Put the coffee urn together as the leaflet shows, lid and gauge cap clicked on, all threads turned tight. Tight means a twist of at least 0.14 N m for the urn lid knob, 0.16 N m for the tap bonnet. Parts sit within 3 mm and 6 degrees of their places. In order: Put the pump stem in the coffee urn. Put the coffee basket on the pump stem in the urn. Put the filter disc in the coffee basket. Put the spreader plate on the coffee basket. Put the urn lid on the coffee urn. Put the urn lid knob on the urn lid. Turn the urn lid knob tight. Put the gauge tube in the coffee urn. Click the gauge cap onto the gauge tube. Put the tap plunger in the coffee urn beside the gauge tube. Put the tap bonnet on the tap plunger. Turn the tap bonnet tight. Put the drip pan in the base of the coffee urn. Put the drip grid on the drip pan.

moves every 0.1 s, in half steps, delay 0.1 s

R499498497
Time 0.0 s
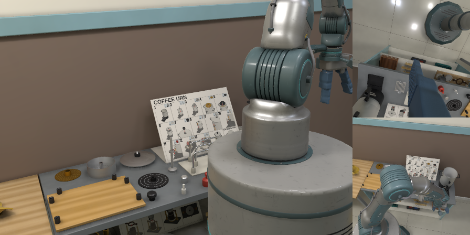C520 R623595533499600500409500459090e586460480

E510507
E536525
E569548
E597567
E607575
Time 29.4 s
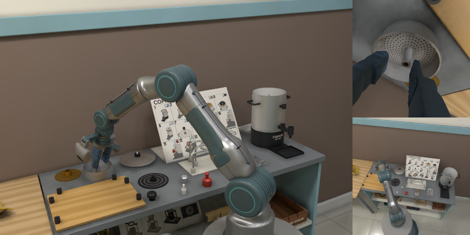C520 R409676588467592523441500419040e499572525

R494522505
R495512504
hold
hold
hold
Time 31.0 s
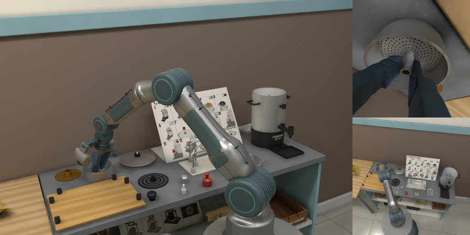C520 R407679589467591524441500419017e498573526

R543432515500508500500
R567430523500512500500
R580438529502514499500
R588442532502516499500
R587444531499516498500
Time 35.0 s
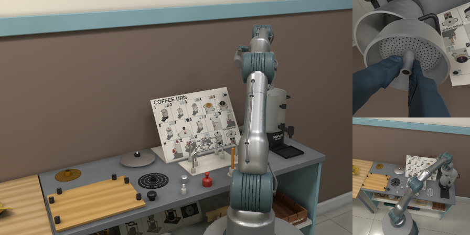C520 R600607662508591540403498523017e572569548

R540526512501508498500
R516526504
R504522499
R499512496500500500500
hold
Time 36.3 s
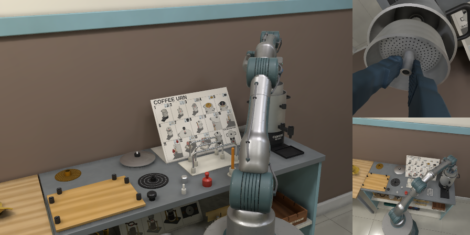C520 R607614665510591540404499528017e574571549

R499504496502500499500
R498510494
R496512495503500497500
R497512497
R498518499
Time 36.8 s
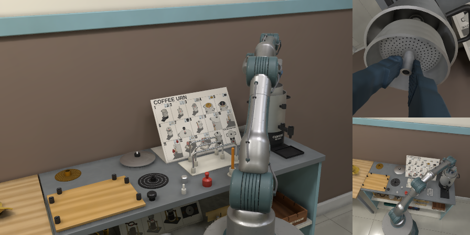C520 R607617665511591541404500528017e573569547

R499528498
R499542498
R499548496
R499542496
R499532496
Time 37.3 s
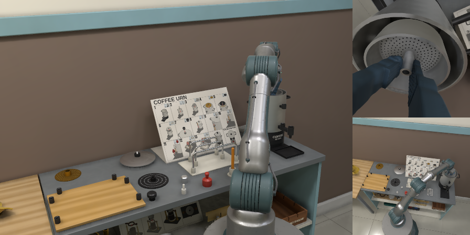C520 R607628665511591541404500528017e573569547

R499520496
R499514498
hold
hold
hold
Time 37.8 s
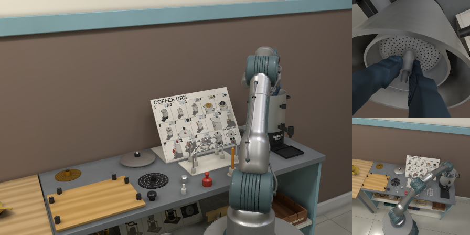C520 R607632665511590541404500528017e573569547

R499500496500500500513
hold
hold
hold
R497488497
R495472497
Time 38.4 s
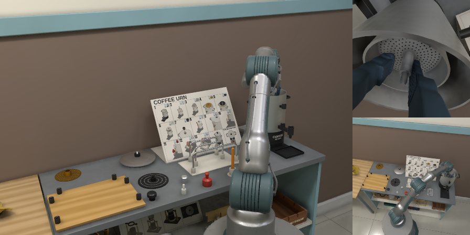C520 R607633665511591541404500528030e573569547

R495448497
R497424497
R490422495500498500500
R476438488502496499500
R451462483504492499500
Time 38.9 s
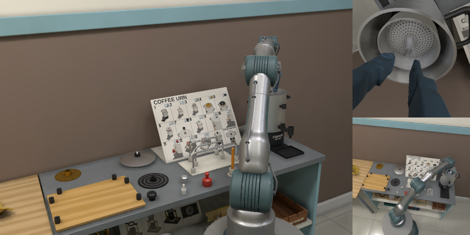C520 R605617664511590542404500526030e571568546

R422480474506488498500
R403492467508484498500
R395496465508484498500
R395496464508484500500
R395496465506482501500
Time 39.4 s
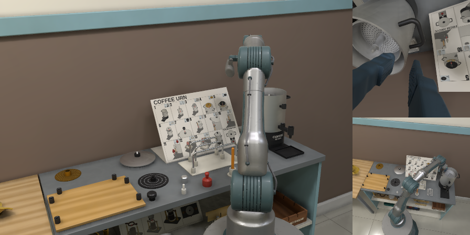C520 R580614656506587549401500513030e561557531

R394496464506482499500
R394498465508484499500
R395500465508484501500
R397502464506482502500
R396506463504482502500
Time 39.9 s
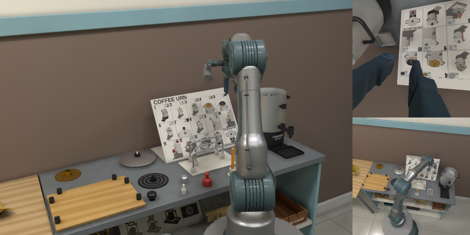C520 R554615648500584555400500499030e555552519

R393510463502482502500
R394514464502482502500
R397516465502482500500
R397520465500484500500
R398524464500484502500
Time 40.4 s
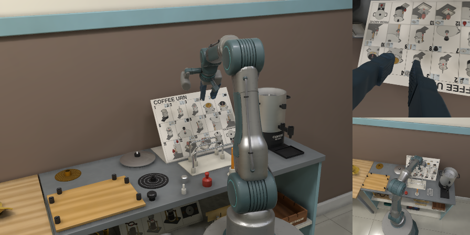C520 R526619639491582556401501483030e550550511

R399526465498482502500
R401528465498482502500
R422524472498486501500
R463512485
hold
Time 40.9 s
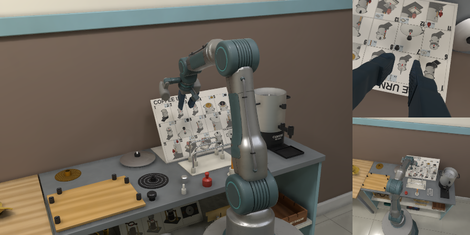C520 R502626631484583553405500470030e545550510

hold
hold
hold
R503498499
hold
hold
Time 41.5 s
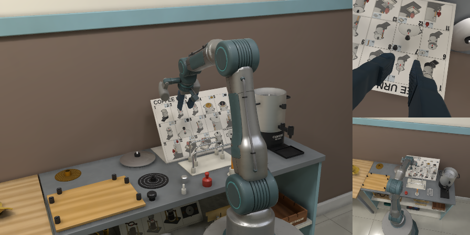C520 R502626631483583553405500470030e545550510

hold
R459512485498494499500
R417526470498486499500
R398534465499484497500
R400534464498484499500
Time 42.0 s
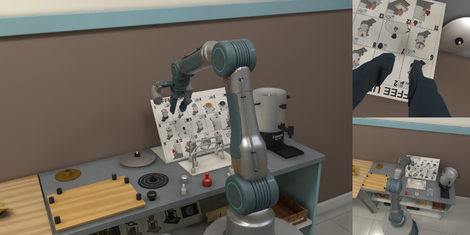C520 R488631626480584551407500463030e541550512

R402532465498482499500
R402532464497482501500
R402532464496484500500
R402532463496484500500
R401532464498482499500
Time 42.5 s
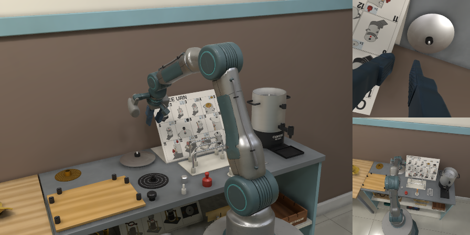C520 R464640618475586545413500451030e534553515

R403534464498482499500
R404532465497484501500
R403532465497484501500
R401532466497482500500
R403532465497482500500
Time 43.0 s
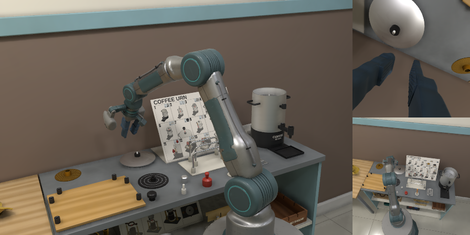C520 R437649609470587539422501438030e521558520

R404532465497484500500
R404532464497484500500
R404532465499482499500
R405530465499482499500
R405530466497484500500
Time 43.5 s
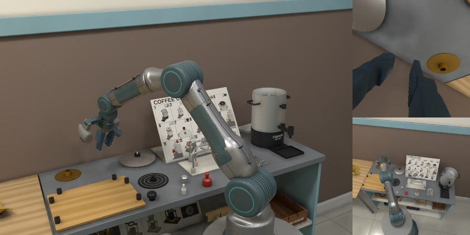C520 R407660598466589531434501425030e502570525

R406530466498484501500
R406532466498484501500
R408530468500484500500
R421526471499486498500
R436520474498488501500
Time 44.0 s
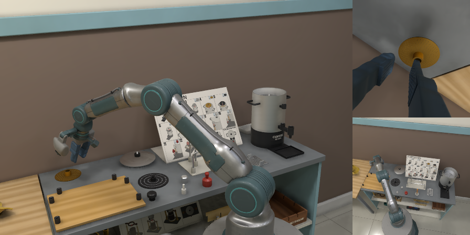C520 R382669590464590525445501417030e485585527

R455512482498492501500
R472506489500494500500
R488502496
hold
hold
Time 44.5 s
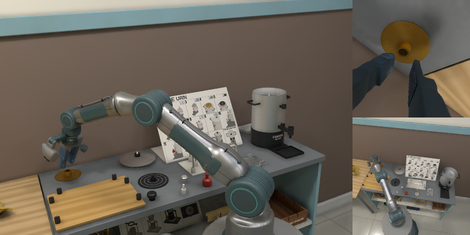C520 R375672587463590523449501414030e480592528

hold
hold
hold
R504494500
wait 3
R503498498500500500514
hold
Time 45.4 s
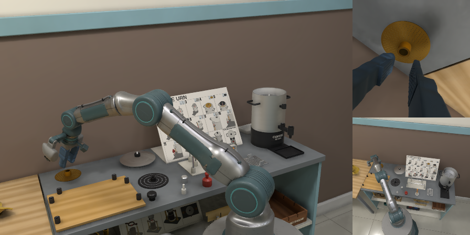C520 R375671587463590523449500414030e480591528

hold
hold
R503498501
R502512503
R500528507
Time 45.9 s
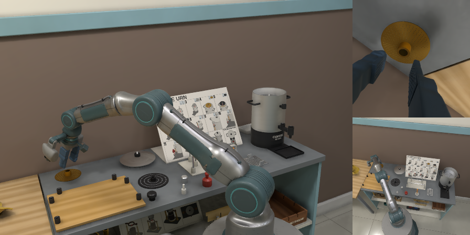C520 R375672587463590523449500414044e480592528

R496538509
R493540511
R492532510
R493522504
R497508502
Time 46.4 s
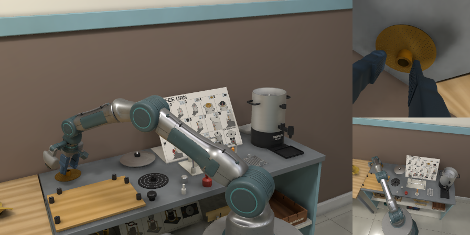C520 R373682590463590523449500414044e477598530

R502502499
hold
hold
R503496501501500502460
R504496502501500502460
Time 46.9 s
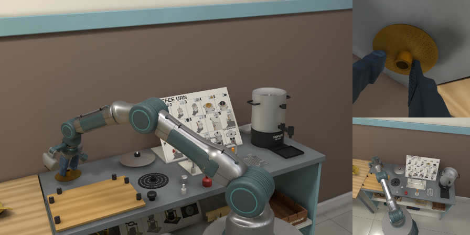C520 R372683590463590523449500414044e477599530

R505496501500500500460
hold
hold
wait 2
R502480499
R507460500
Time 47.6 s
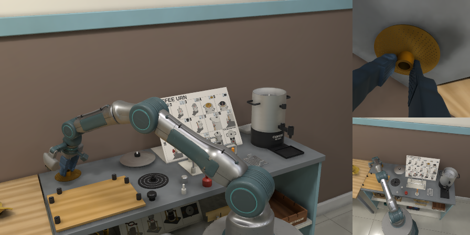C520 R373683591462590523449500414026e477598530

R527440507500504500500
R551432516498508501500
R575432522498512501500
R590442525500514500500
R594446528502514499500
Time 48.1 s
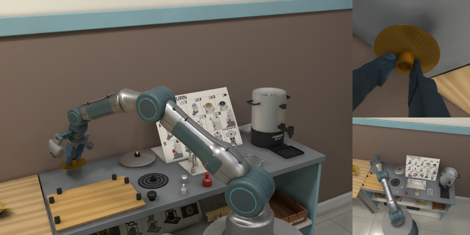C520 R382669594463590524444499417026e485587530

R594446528499514498500
R596446530499514498500
R596448531499514498500
R597446528502514499500
R598446528501514499500
